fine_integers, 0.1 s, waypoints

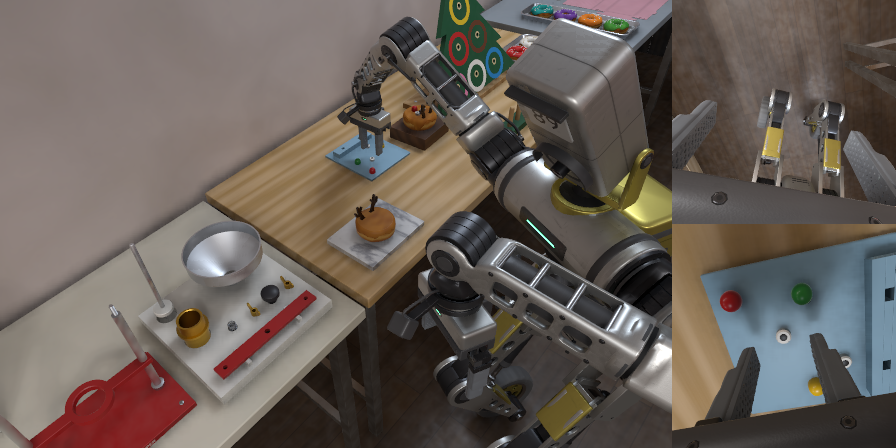R 149 -662 53, 0 0 -100, 44 -90 0, 44. L 374 153 282, 0 0 -100, 0 -100 0, 110. Base. Camera 610 499 909, -20 -71 -67, -93 35 -9
14942,-66155,5331,30615,7040,-32,4441,37370,15304,28207,31413,13,14,11000,0,0,0

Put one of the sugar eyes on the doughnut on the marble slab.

15042,-66169,4331,30598,7042,-47,2841,37375,15301,28174,31415,13,11,11000,5,-2,6
